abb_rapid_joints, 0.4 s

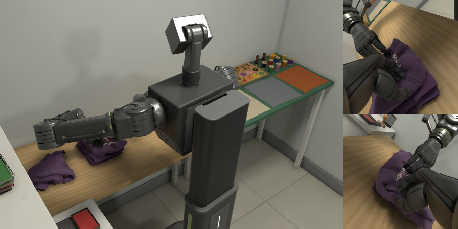R joints 53 25 -84 93 76 -37 -28, 428 75 57, 2 19 -98, 7 98 19, 5, tips 14 36 100, 18 53 104, 3 55 104, -10 55 103, -24 56 92. L joints 75 58 -105 102 103 -47 -61, 428 205 69, 1 13 -99, 7 99 13, 24, tips 13 -21 104, 18 -58 105, 4 -58 105, -11 -58 102, -24 -59 92. Torso joints 762. Base. Camera -724 780 1181, 60 -54 -59, -65 -76 3
T_ROB_R: MoveAbsJ [52.5,25.0,-83.5,93.5,76.2,-37.1,-28.3], vmax, fine, tool0;
T_ROB_R: g_MoveTo 5.3;
T_ROB_R: Set_thumb [14.1,35.9,100.2];
T_ROB_R: Set_index [17.8,52.6,103.8];
T_ROB_R: Set_middle [3.2,55.1,103.6];
T_ROB_R: Set_ring [-10.4,55.0,102.7];
T_ROB_R: Set_little [-23.5,56.2,92.1];
T_ROB_L: MoveAbsJ [75.1,57.6,-104.8,102.2,103.4,-47.4,-61.1], vmax, fine, tool0;
T_ROB_L: g_MoveTo 23.6;
T_ROB_L: Set_thumb [12.8,-21.4,104.3];
T_ROB_L: Set_index [18.3,-57.6,105.1];
T_ROB_L: Set_middle [3.6,-57.7,105.1];
T_ROB_L: Set_ring [-10.9,-58.0,102.2];
T_ROB_L: Set_little [-23.6,-59.4,91.7];
Set_torso [761.7];
Set_base [0.0,0.0,0.0];

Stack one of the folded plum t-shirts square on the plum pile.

T_ROB_R: MoveAbsJ [52.1,25.5,-83.3,93.5,77.0,-36.6,-29.5], vmax, fine, tool0;
T_ROB_R: g_MoveTo 7.6;
T_ROB_R: Set_thumb [12.9,30.9,102.9];
T_ROB_R: Set_index [17.8,50.5,103.8];
T_ROB_R: Set_middle [3.2,53.5,104.9];
T_ROB_R: Set_ring [-10.4,51.2,102.1];
T_ROB_R: Set_little [-23.5,52.2,92.1];
T_ROB_L: MoveAbsJ [75.3,56.7,-105.2,102.7,101.8,-47.0,-58.9], vmax, fine, tool0;
T_ROB_L: g_MoveTo 24.0;
T_ROB_L: Set_thumb [13.0,-21.3,104.3];
T_ROB_L: Set_index [17.2,-58.6,105.0];
T_ROB_L: Set_middle [3.6,-58.6,105.3];
T_ROB_L: Set_ring [-10.9,-58.9,102.3];
T_ROB_L: Set_little [-23.5,-59.3,91.7];
Set_base [0.0,0.1,0.0];
